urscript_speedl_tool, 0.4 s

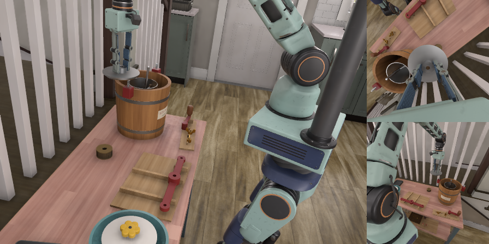R -172 354 1019, 0 100 -1, -57 -1 -82, 35. Base. Camera 685, 5 47 88, 99 -11 0

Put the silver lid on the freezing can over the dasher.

speedl(in_tool([-0.034, -0.259, -0.077, 0.00, -0.01, 0.24]), a=5)
rq_move(212)
set_base([0.000, 0.000, 0.000])
